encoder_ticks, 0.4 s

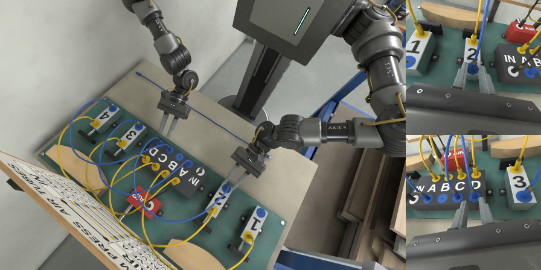R joints 93 24 -121 105 -27 -55 -42, 660 -111 86, 82 18 -54, 21 -98 1, 24. L joints 94 31 -122 107 -28 -56 -40, 667 193 84, 84 -6 -54, -8 -100 -1, 24. Torso joints 740. Base. Camera 865 160 768, -37 -20 -91, -59 80 7
3108,2316,675,3246,1743,1422,1570,24,3114,2402,661,3260,1731,1407,1589,24,740,0,0,2048

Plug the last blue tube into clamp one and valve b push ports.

3206,2301,711,3369,1444,1538,1714,24,3188,2403,672,3301,1557,1552,1592,24,740,0,0,2048
